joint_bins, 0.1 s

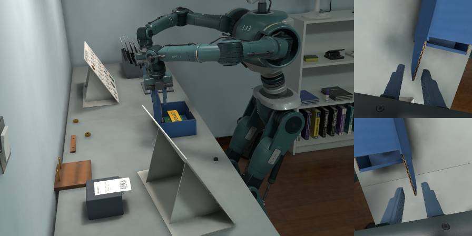R joints 99 37 -103 85 105 -78 -43, 521 -162 194, -2 15 -99, 100 -2 -3, 30. L joints 100 35 -104 80 107 -80 -48, 531 168 192, -5 -14 -99, -100 2 5, 30. Torso joints 416. Base. Camera 768 1681 786, -18 -90 -40, -98 21 -4

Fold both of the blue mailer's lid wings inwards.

128 128 128 128 128 128 128 70 128 128 128 128 128 128 128 70 128 128 128 128
